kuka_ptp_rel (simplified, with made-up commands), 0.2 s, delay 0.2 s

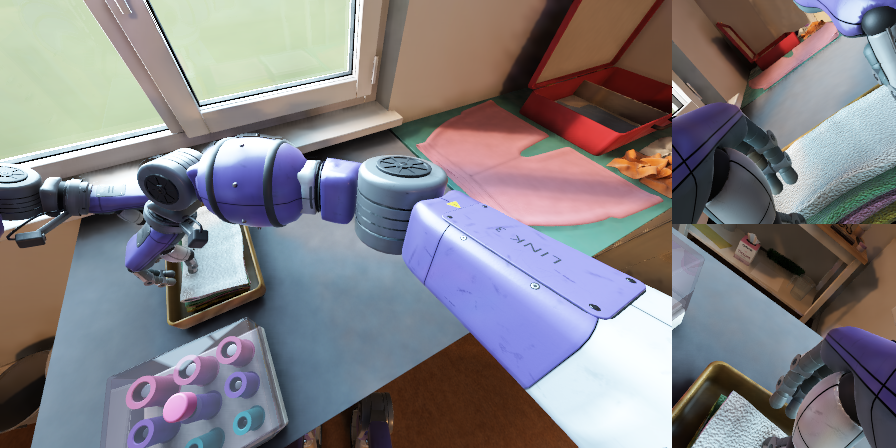R joints 103 -18 -89 67 91 -58 -37, 354 302 83, 1 1 -100, -42 91 0, 24, tips 15 27 124, 24 66 125, 6 67 125, -10 40 66. L joints 77 77 -64 79 144 -58 -93, 482 366 78, 13 -28 -95, -40 86 -31, 24, tips 15 -27 124, 23 -67 125, 6 -66 125, -10 -40 66. Torso joints 346. Base. Head 0 55. Camera 182 0 494, 57 0 -82, 0 -100 0

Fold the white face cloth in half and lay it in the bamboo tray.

R: PTP_REL {A1 0.66, A2 0.03, A3 0.48, A4 0.69, A5 0.03, A6 -0.49, A7 0.82}
R: GRIP(24.1)
L: PTP_REL {A1 2.13, A2 0.85, A3 -0.02, A4 1.90, A5 -4.28, A6 -0.50, A7 4.65}
L: GRIP(24.3)
